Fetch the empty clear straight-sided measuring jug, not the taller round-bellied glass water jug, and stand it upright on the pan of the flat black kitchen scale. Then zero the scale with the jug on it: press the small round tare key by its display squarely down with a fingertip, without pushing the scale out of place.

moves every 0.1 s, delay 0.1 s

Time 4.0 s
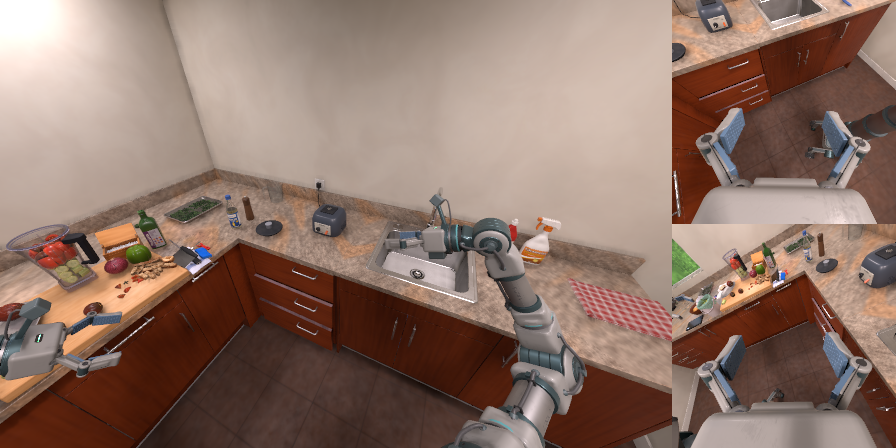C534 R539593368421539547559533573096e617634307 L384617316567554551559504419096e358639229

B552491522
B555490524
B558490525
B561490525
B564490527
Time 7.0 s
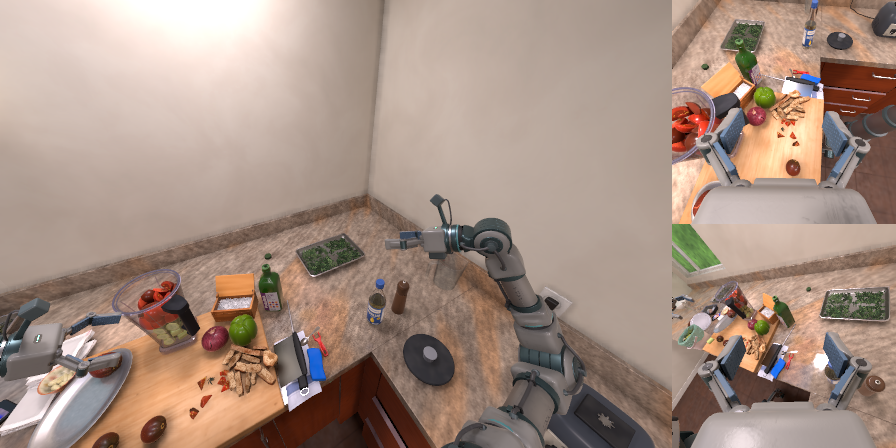C534 R539593368421539547559533573096e619634303 L384617316567554551558504419096e359639226

B532494514
B527495512
B523496510
B519497508
B514498506
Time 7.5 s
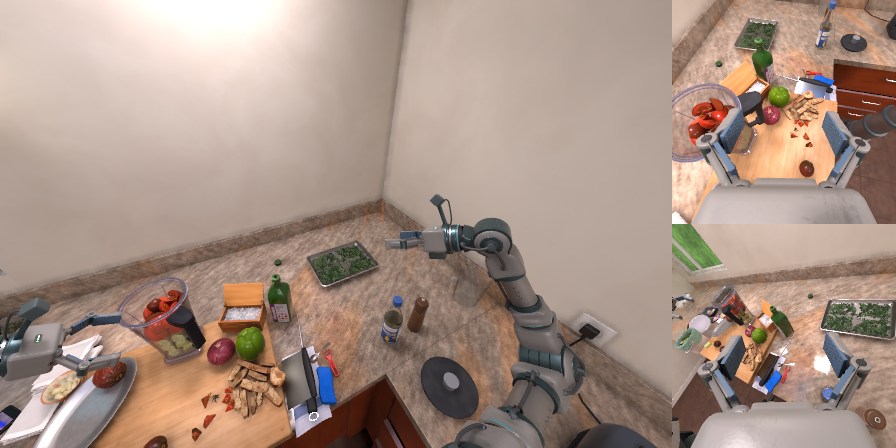C534 R539593368421539547559533573096e618634306 L384617316567554551558504419096e358639227

B509498503
B504499501
hold
hold
hold
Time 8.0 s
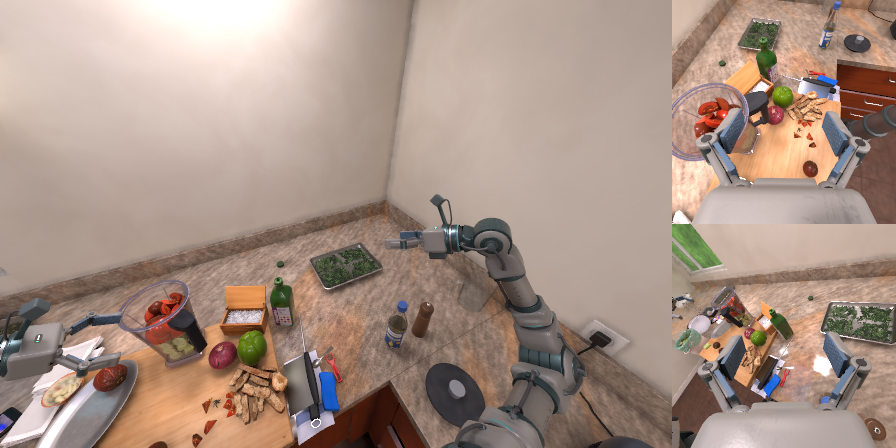C534 R539593368421539547559533573096e617634307 L384617316567554551558504419096e358639228

hold
hold
hold
hold
R507503504499504499481
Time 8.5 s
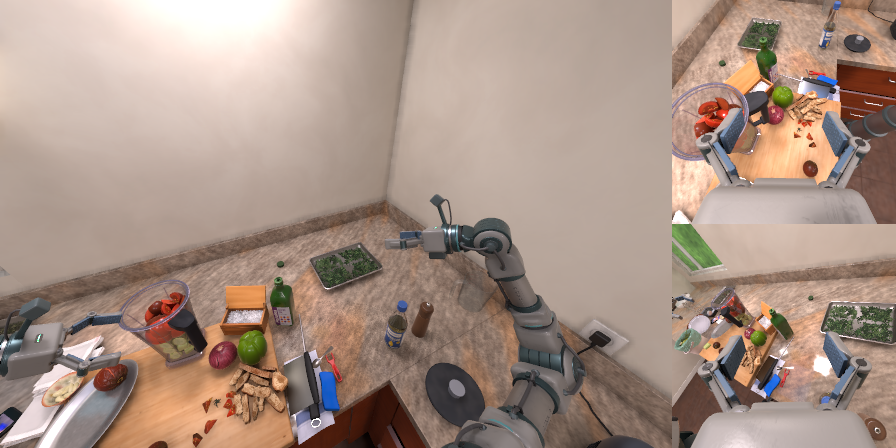C534 R539593368421539547559533573096e618634307 L384617316567554551558504419096e358639228

R514508511497508499500
R522513518495512498500
R527517523494516498500
R530519525494518497500
R531519525494518497500
